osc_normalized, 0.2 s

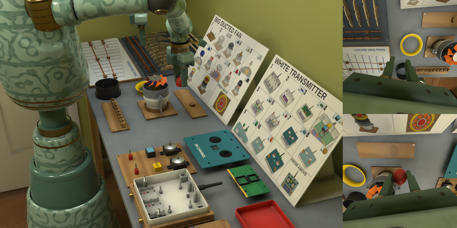R 459 -125 130, 0 -1 -100, 25 -97 1, 35. L 392 150 195, 0 -1 -100, -24 -97 1, 28. Base. Camera 1 -1579 859, 24 84 -49, 95 -29 -3

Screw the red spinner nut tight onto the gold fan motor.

[-0.124, 0.094, 0.148, 0.010, -0.002, 0.201, 0.48, 0.000, 0.000, 0.000, 0.000, 0.000, 0.000, 0.48, 0.000, 0.000, 0.000]
